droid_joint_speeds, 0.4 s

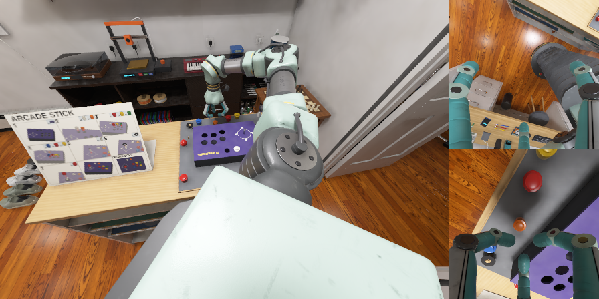R joints 104 81 -121 82 -111 88 21, 396 -605 94, -1 0 -100, -68 73 1, 30, tips 0 -23 133, 20 12 133, -20 11 132. L joints 133 40 -94 98 -106 138 -80, 403 206 472, 0 0 -100, 0 -100 0, 142, tips 0 82 147, 71 -41 147, -71 -41 147. Torso joints 398. Base. Head -62 52. Camera 61 -69 606, 28 -55 -79, -89 -46 0

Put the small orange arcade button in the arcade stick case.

[-0.05, -0.01, 0.01, -0.04, 0.04, -0.06, -0.01, 0.79, 0.000, 0.000, 0.000, 0.000, 0.000, 0.000, 0.000, 0.000, 0.000, 0.00, 0.00, 0.00, 0.00, 0.00, 0.00, 0.00, 0.00, 0.000, 0.000, 0.000, 0.000, 0.000, 0.000, 0.000, 0.000, 0.000, 0.000, 0.000, 0.000, 0.000, 0.00, 0.00]
